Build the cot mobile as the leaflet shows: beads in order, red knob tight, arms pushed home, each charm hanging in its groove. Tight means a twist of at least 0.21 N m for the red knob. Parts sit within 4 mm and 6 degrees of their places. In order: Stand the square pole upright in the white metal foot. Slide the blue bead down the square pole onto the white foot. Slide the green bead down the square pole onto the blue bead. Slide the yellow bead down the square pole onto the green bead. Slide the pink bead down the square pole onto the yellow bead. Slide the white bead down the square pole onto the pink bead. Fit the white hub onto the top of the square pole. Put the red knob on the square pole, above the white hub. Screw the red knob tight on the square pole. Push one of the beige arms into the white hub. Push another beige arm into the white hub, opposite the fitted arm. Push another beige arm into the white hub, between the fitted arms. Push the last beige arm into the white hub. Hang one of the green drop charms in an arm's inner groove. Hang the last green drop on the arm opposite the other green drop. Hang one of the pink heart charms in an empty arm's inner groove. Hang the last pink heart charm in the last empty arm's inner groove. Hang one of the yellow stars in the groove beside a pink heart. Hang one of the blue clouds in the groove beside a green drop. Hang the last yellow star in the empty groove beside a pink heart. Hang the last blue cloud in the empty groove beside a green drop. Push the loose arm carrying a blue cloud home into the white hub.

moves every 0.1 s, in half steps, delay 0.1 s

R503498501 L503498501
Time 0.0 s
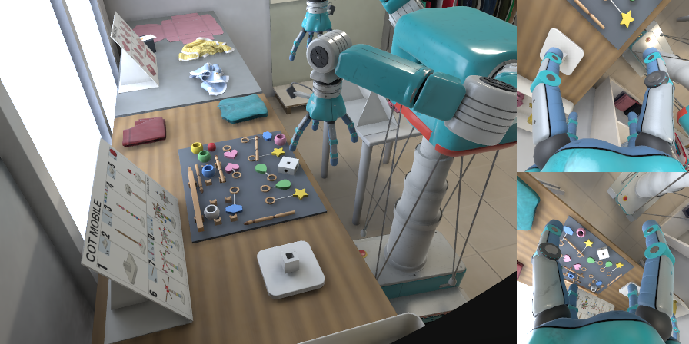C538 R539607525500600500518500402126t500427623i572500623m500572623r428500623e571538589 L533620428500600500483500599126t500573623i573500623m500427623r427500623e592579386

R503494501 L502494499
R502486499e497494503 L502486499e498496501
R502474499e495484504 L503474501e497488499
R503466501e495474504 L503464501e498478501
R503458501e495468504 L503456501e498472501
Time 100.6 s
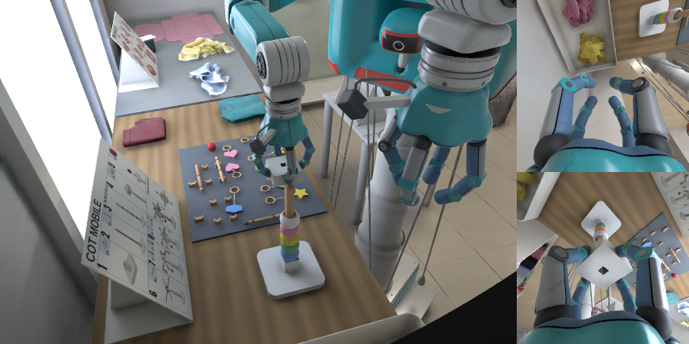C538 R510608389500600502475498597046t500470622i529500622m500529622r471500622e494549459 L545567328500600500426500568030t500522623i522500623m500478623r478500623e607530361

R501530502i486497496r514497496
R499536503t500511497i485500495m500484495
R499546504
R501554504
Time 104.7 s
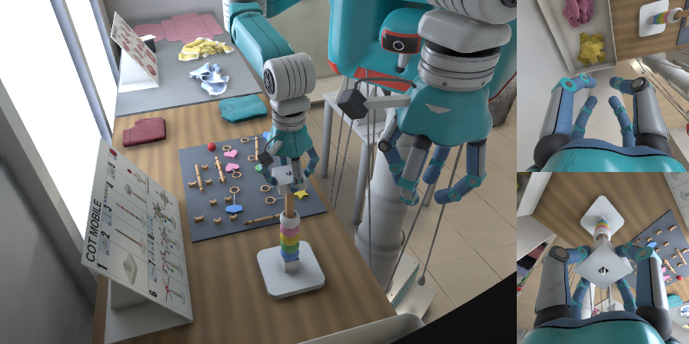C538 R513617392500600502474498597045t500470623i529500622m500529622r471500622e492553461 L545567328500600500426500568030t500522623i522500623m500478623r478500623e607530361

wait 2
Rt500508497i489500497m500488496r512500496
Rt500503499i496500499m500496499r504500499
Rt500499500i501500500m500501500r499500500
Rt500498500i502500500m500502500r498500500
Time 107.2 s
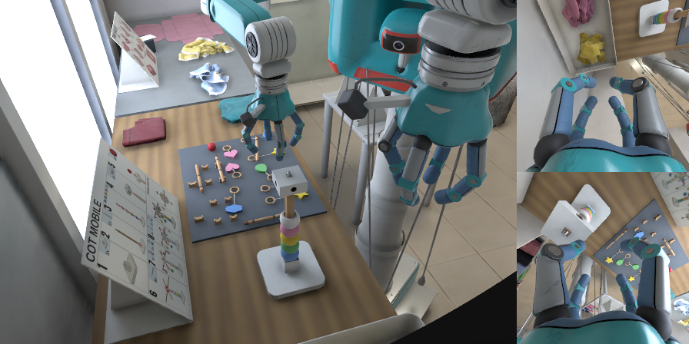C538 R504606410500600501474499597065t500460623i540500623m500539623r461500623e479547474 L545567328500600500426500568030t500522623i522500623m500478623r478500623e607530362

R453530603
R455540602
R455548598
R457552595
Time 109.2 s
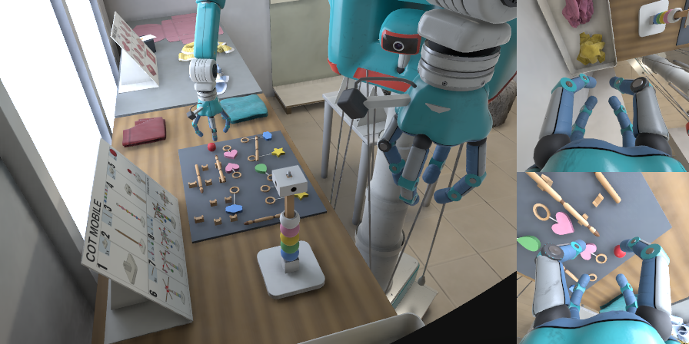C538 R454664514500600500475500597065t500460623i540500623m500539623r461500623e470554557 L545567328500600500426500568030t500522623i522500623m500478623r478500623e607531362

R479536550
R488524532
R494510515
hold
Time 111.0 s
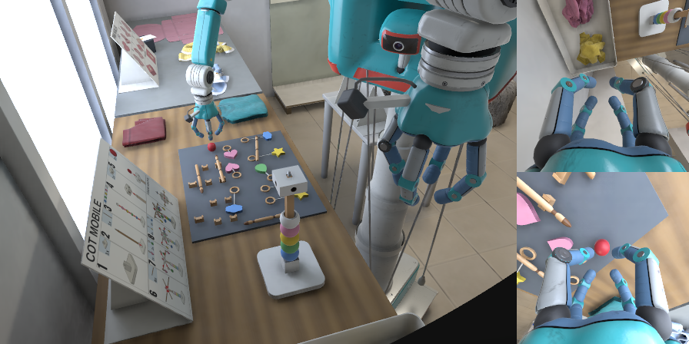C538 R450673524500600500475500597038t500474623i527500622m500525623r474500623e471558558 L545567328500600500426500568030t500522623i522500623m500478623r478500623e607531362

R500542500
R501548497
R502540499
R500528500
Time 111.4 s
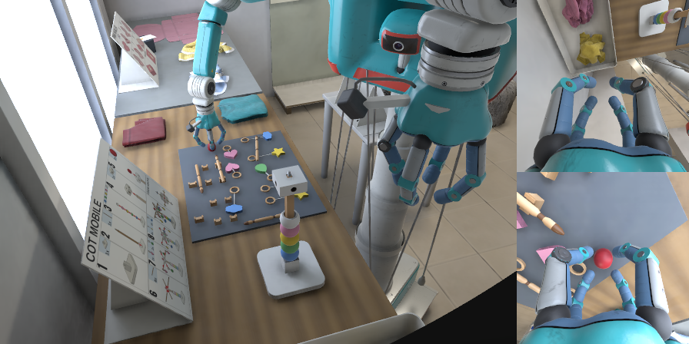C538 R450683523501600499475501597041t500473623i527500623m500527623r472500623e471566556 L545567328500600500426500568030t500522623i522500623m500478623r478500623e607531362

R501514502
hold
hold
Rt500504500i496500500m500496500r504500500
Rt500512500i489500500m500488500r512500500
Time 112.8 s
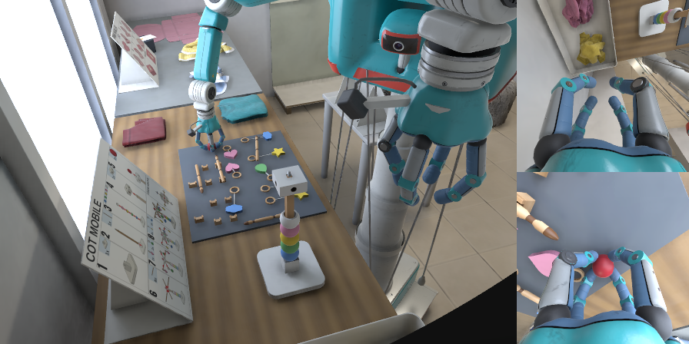C538 R450686523501600499475501597024t500482622i519500622m500519622r481500622e471569554 L545567328500600500426500568030t500522623i522500623m500478623r478500623e607531362

R502494499
R502478499
R503458497500496500500
R509438484500488500500e494450506
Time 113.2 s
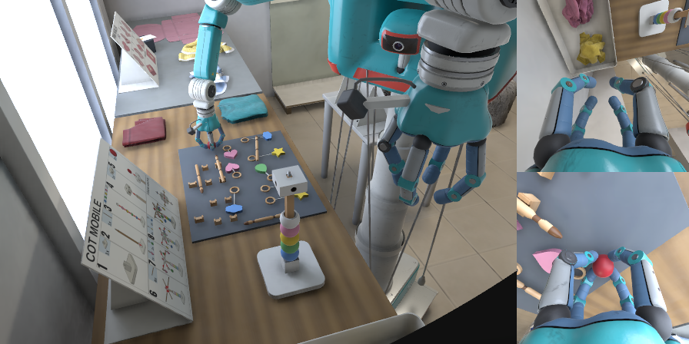C538 R450683523501600499475501597024t500482622i519500622m500519622r481500622e471568555 L545567328500600500426500568030t500522623i522500623m500478623r478500623e607531362

R517426464500478500500
R529426442500464500500
R538432426500454500500
R543436416500446500500
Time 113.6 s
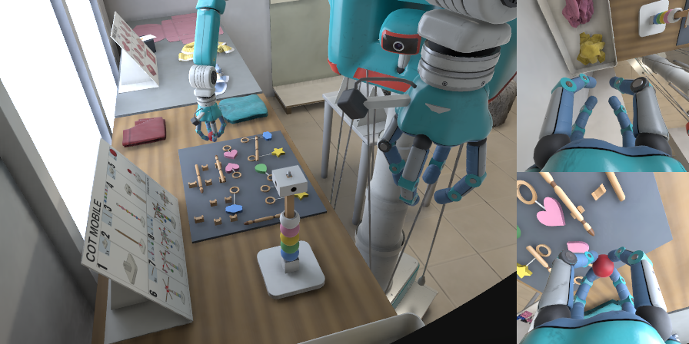C538 R455668513500600499454501589024t500482622i519500622m500519622r481500622e470557556 L545567328500600500426500568030t500522623i522500623m500478623r478500623e607531362

R544436411500442500500
R546436406500442500500
R547436408500442500500
R545436410499442498500
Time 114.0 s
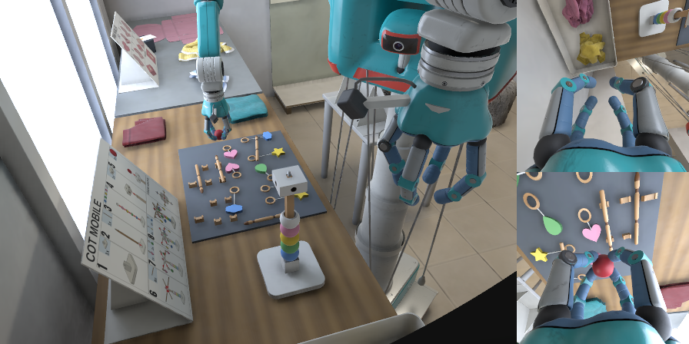C538 R464654493500600499421501561024t500482622i519500622m500519622r481500622e468553550 L545567328500600500426500568030t500522623i522500623m500478623r478500623e607531362

R545436410500444500500
R547436408500444500500e484490434
R546436406500442500500e485486425
R545436409500442500500
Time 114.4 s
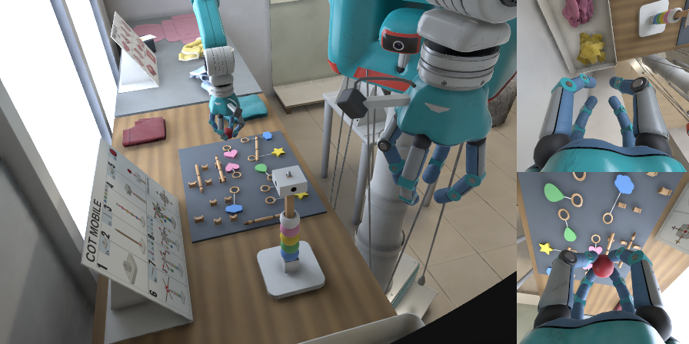C538 R474640473500600499402500521024t500482622i519500622m500519622r481500622e464551538 L545567328500600500426500568030t500522623i522500623m500478623r478500623e607530362

R545436410500442500500
R545434410500442500500
R547436408500442500500
R547436408500442500500
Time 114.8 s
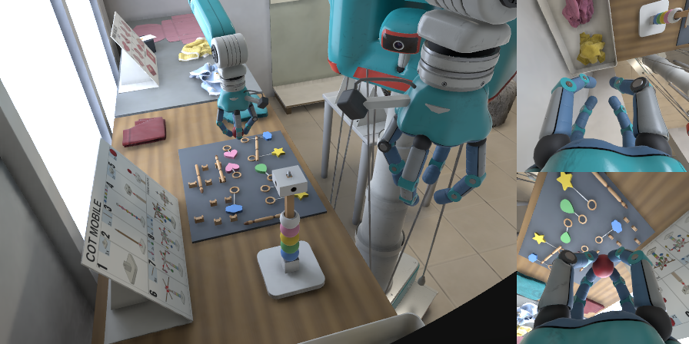C538 R484626453500600499403500476024t500482622i519500622m500519622r481500622e462549521 L545567328500600500426500568030t500522623i522500623m500478623r478500623e607530361

R545436409500442500500
R545436409500442500500
R547438408498442501500
R550444405498442501500
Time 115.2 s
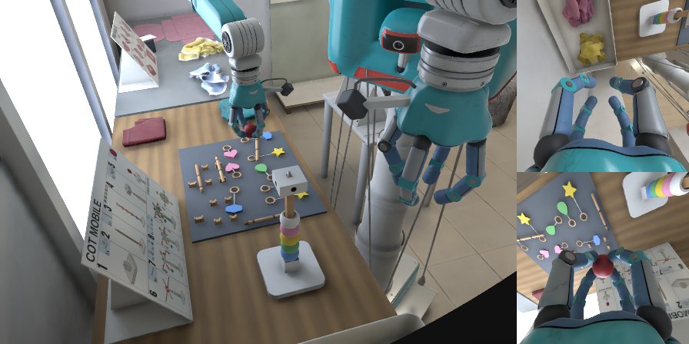C538 R493613432500600500423500437024t500482622i519500622m500519622r481500622e465545501 L545567328500600500426500568030t500522623i522500623m500478623r478500623e607530361

R549452403500442500500e545480404
R552464400500440500500r515499493
R552476400498440501500
R549486407498446501500
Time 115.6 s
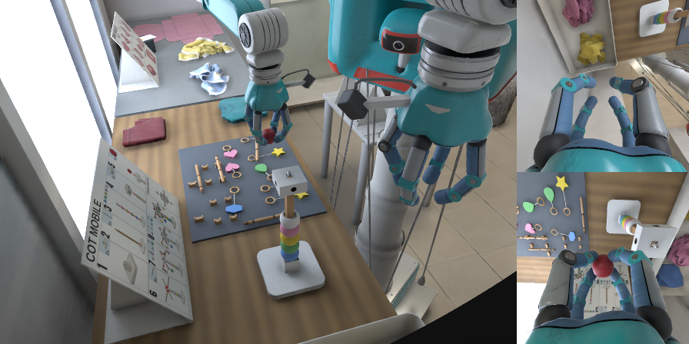C538 R505604410501600500458500409024t500482622i519500622m500519622r481500622e475542480 L545567328500600500426500568030t500522623i522500623m500478623r478500623e607530362

R542494420498456501500
R532498440498468501500
R521496461498478501500
R509496484500488500500
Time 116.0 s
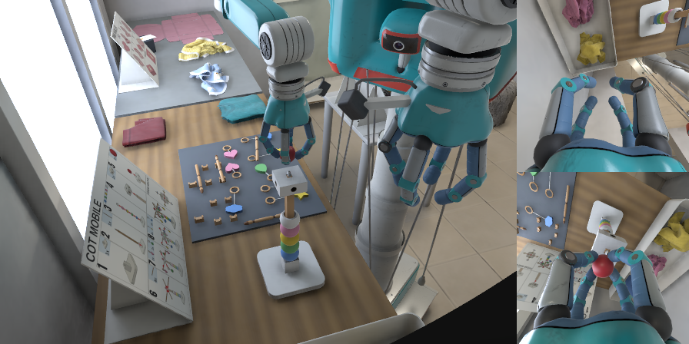C538 R513603393501600499487500401024t500482622i519500622m500519622r481500622e488543464 L545567328500600500426500568030t500522623i522500623m500478623r478500623e607530362

hold
R501498502498500501500
hold
R501500502
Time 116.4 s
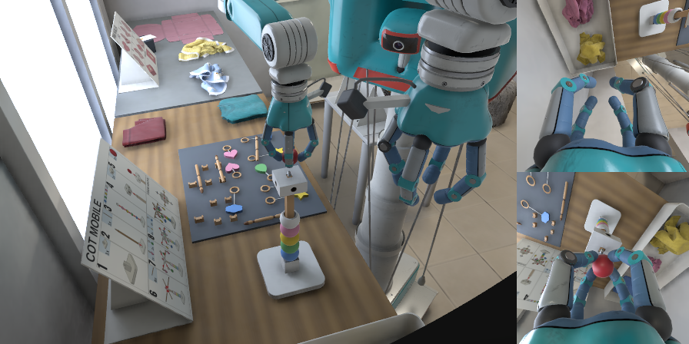C538 R513603392501600499491499400024t500482622i519500622m500519622r481500622e491544462 L545567328500600500426500568030t500522623i522500623m500478623r478500623e607530361

R501512502
R498526501503500501500
R498528501
R501524502
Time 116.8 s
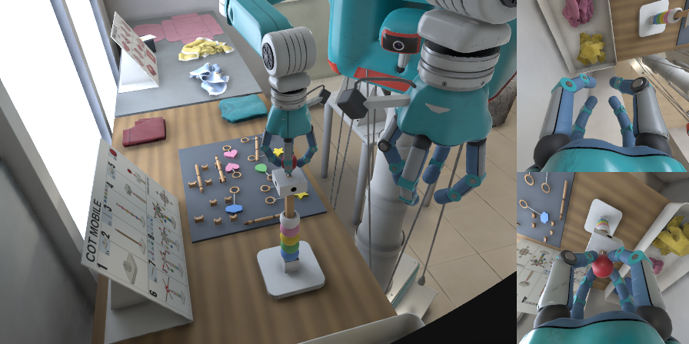C538 R513607392500600500491500400024t500482622i519500622m500519622r481500622e491545461 L545567328500600500426500568030t500522623i522500623m500478623r478500623e607530361

R501518502
R501514502
R501514504
hold
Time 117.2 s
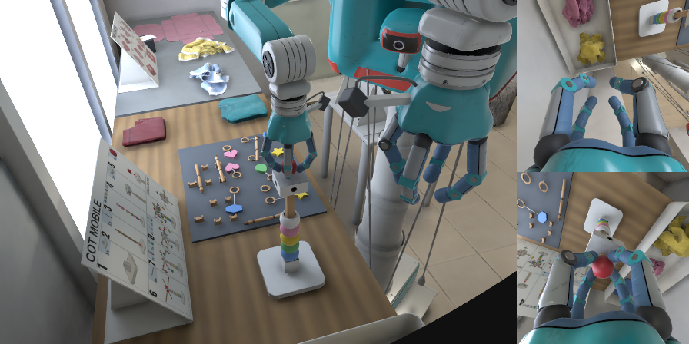C538 R513609392500600499491500400024t500482622i519500622m500519622r481500622e491547461 L545567328500600500426500568030t500522623i522500623m500478623r478500623e607530361

hold
hold
R499512504500530500500
R501512504500562500500
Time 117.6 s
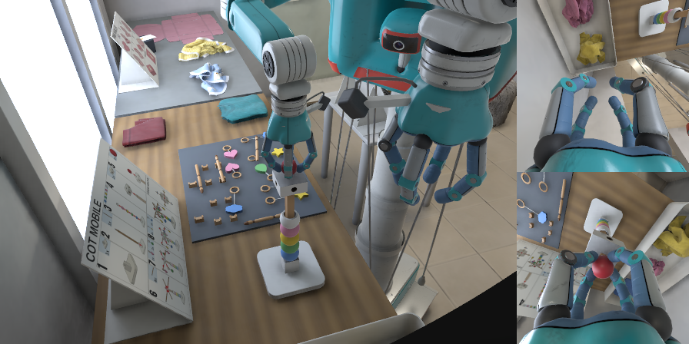C538 R513609392500600499488499401024t500482622i519500622m500519622r481500622e491547461 L545567328500600500426500568030t500522623i522500623m500478623r478500623e607530362

R501512502502588499500 L500498500
R501512502502602499500
R499512504501610502500
R499512504501610502500
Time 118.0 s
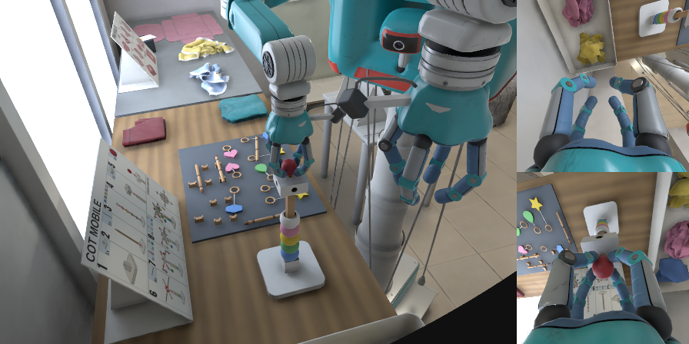C538 R513610392500600500428500430024t500482622i519500622m500519622r481500622e491547461 L545567328500600500426500568030t500522623i522500623m500478623r478500623e607530362

R501512502500612500500
R501512502500612500500
R501512504500612500500
R501512504500610500500
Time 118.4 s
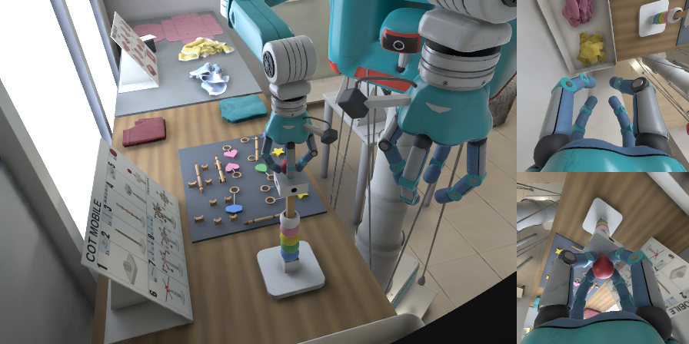C538 R513610392500600500400500507024t500482622i519500622m500519622r481500622e491546461 L545567328500600500426500568030t500522623i522500623m500478623r478500623e607530362

R501512502500610500500
R501512502500612500500
R501512504500612500500
R499512504502612499500t500512494i483499492r515499494
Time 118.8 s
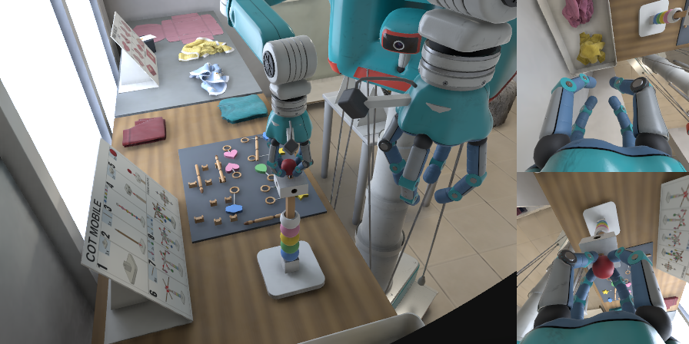C538 R513610392500600499438501578024t500482622i519500622m500519622r481500622e491545461 L545567328500600500426500568030t500522623i522500623m500478623r478500623e607530362

R499512503502612499500
R501512502500610500500
R501512504500612500500
R501512504502612499500
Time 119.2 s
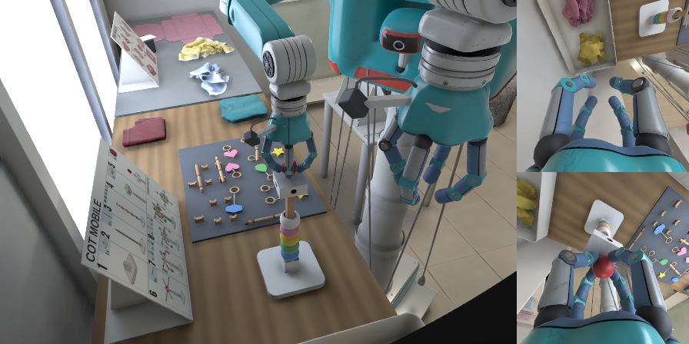C538 R513610392500600499516501599024t500482622i518500622m500519622r481500622e492545461 L545567328500600500426500568030t500522623i522500623m500478623r478500623e607530362

R499512503502612499500
R499512503500612500500
R499512503500612500500
R501512502502612499500
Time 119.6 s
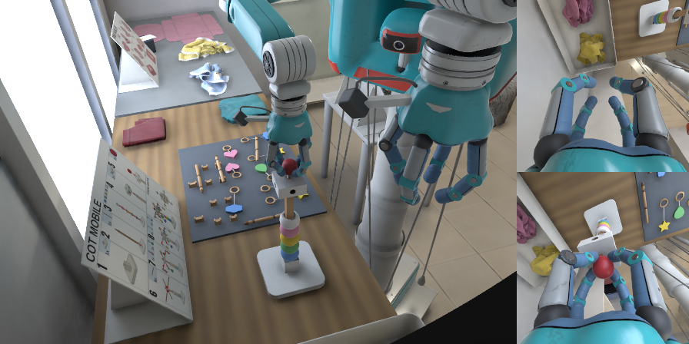C538 R513610392500600499584501554024t500482622i518500622m500519622r481500622e492544461 L545567328500600500426500568030t500522623i522500623m500478623r478500623e607530362

R501512502502612499500e507492496
R499512503502610499500e505494496
R499510504502610499500
R499512504502608499500
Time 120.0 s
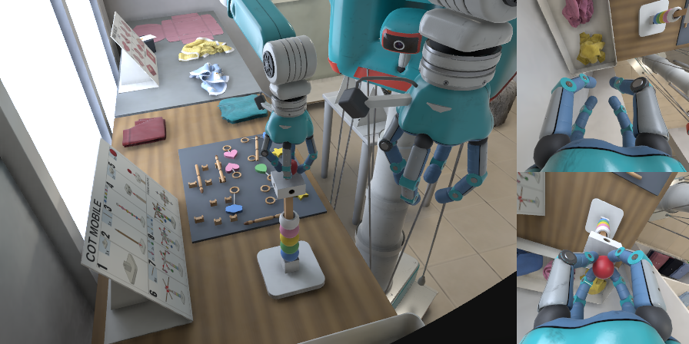C538 R513610392500600499597500475024t500482622i518500622m500519622r481500622e492541460 L545567328500600500426500568030t500522623i522500623m500478623r478500623e607530362

R499512503500596500500
R499510503500576500500
R499510504502544499500
R499512503502516499500
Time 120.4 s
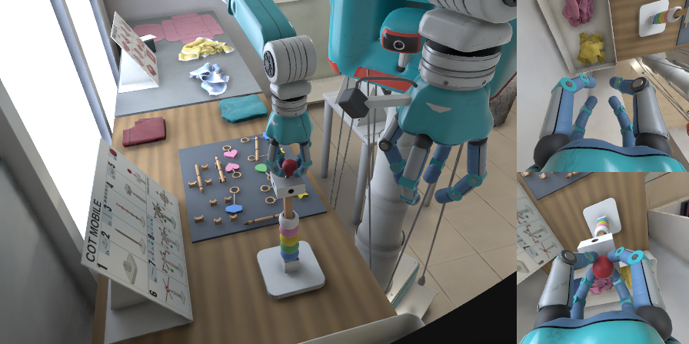C538 R513610392500600499563499422024t500482622i518500622m500519622r481500622e493540460 L545567328500600500426500568030t500522623i522500623m500478623r478500623e607530361

hold
hold
Rt500509496i487499495m500486494r512499496
Rt500503499i496500499m500495499r504500499
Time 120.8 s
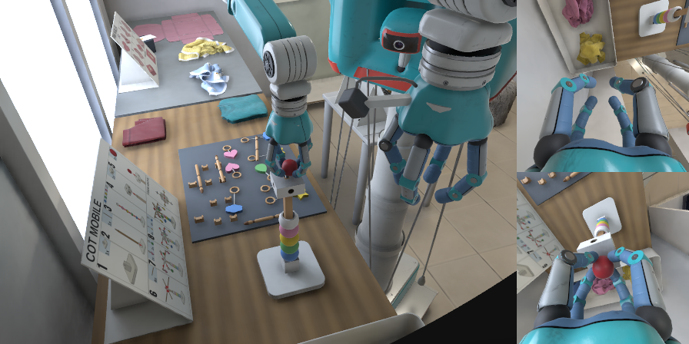C538 R513610392500600499560499420024t500482622i519500622m500519622r481500622e493540460 L545567328500600500426500568030t500522623i522500623m500478623r478500623e607530361

Rt500499500i501500500m500501500r499500500
R499510504t500498500i502500500m500502500r498500500
Rt500496500i503500500m500503500r497500500
Rt500496500i504500500m500504500r496500500
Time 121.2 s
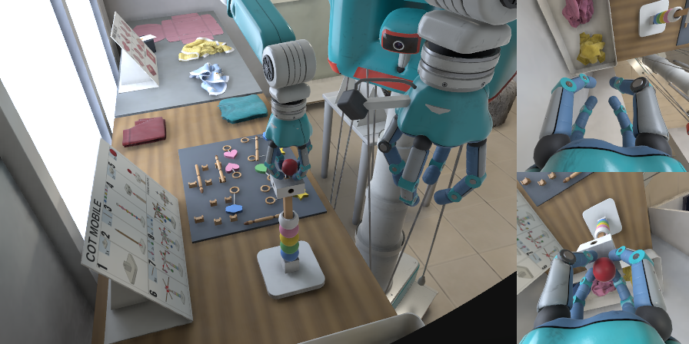C538 R513611392500600500560500420028t500480622i521500622m500522623r479500622e493540460 L545567328500600500426500568030t500522623i522500623m500478623r478500623e607530361

hold
Rt500498500
hold
Rt500498500i501500500m500501500r498500500
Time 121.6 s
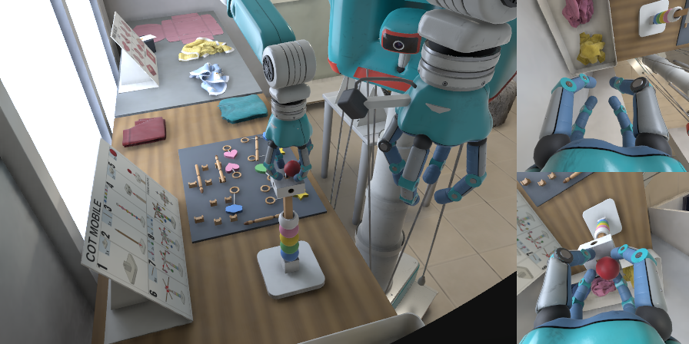C538 R513611392500600500560500420035t500477622i524500622m500525623r476500622e493540460 L545567328500600500426500568030t500522623i522500623m500478623r478500623e607530361

Rt500497501i502500501m500501500
R501494502m500501500
R501492502500496500500r499500501
R503494501500480500500i501500500m500501500
R503496501500458500500
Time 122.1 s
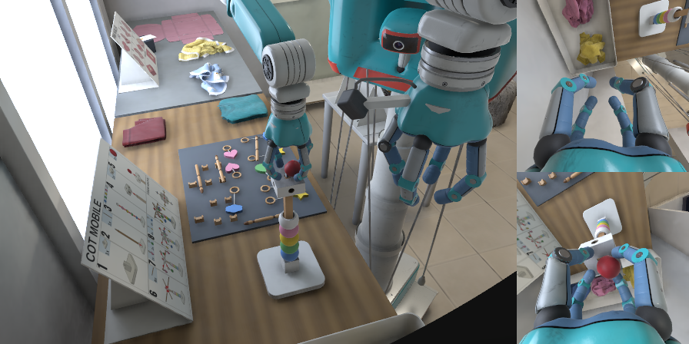C538 R513611392500600500561500421039t500474623i526500623m500526623r474500623e493540460 L545567328500600500426500568030t500522623i522500623m500478623r478500623e607530361

R501498502500428500500
R501498502500404500500
R501498502500394500500
R503498501500392500500
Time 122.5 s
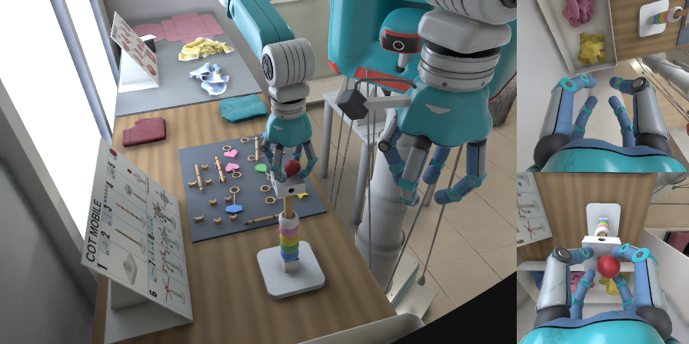C538 R513611392500600500592500461040t500474623i526500623m500527623r474500623e492541460 L545567328500600500426500568030t500522623i522500623m500478623r478500623e607530361

R503496501501390502500
R503496501501390502500
R503498503500390500500
R501498504500390500500
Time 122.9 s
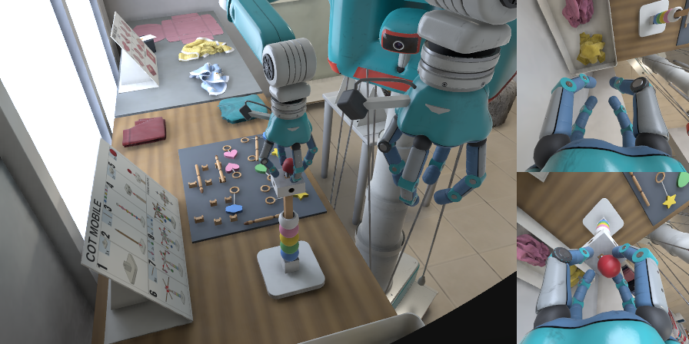C538 R513611392500600500591500541040t500474623i527500623m500527623r474500623e492543460 L545567328500600500426500568030t500522623i522500623m500478623r478500623e607530361

R501498502500390500500
R501496502500390500500
R501496502500390500500
R501498502500392500500
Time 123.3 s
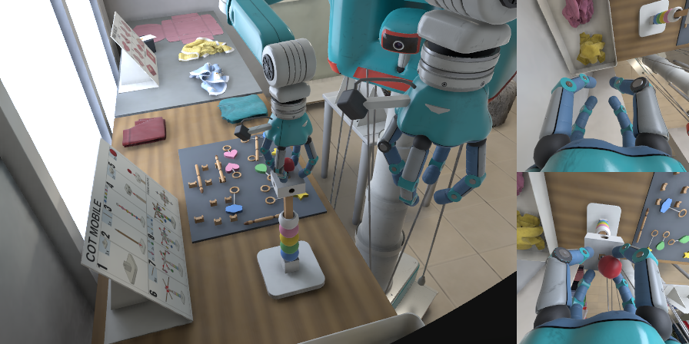C538 R513611392500600500530500595040t500474623i527500623m500527623r474500623e492544461 L545567328500600500426500568030t500522623i522500623m500478623r478500623e607530361

R503498501500390500500
R503498501502390499500
R503498501502390499500
R501496502500390500500
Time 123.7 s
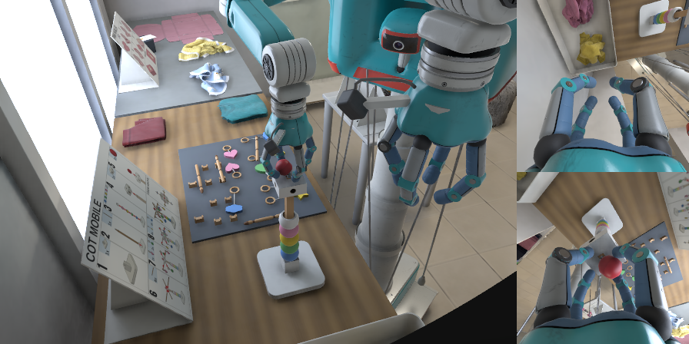C538 R513611392500600500450500587040t500474623i527500623m500527623r474500623e492546461 L545567328500600500426500568030t500522623i522500623m500478623r478500623e607530361

R501496502500390500500
R501496502500390500500
R503498501500390500500
R503498501500390500500
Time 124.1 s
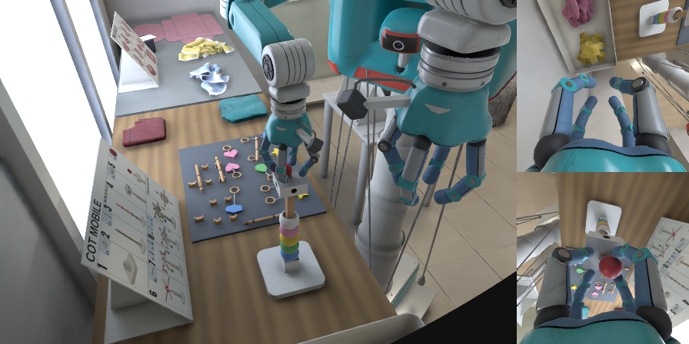C538 R513611392500600500402500521040t500474623i527500623m500527623r474500623e491547461 L545567328500600500426500568030t500522623i522500623m500478623r478500623e607530361

R503498501500390500500
R501496502500390500500
R501496502500392500500
R501498502502392499500
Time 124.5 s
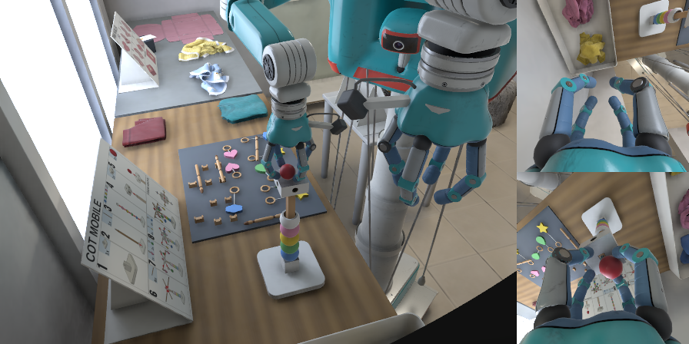C538 R513611392500600500419500441040t500474623i527500623m500527623r474500623e491547461 L545567328500600500426500568030t500522623i522500623m500478623r478500623e607530361

R503498503502390499500
R503498503500394500500
R501496502500416500500
R501496502500444500500
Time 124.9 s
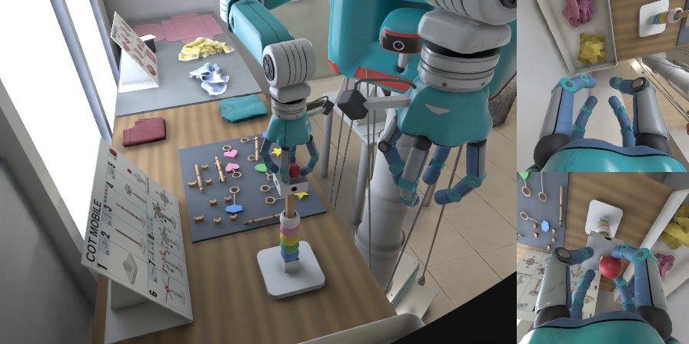C538 R513611392500600500488500401040t500474623i527500623m500527623r474500623e491548461 L545567328500600500426500568030t500522623i522500623m500478623r478500623e607530361

R503496501500472500500
R503498501500492500500
hold
hold
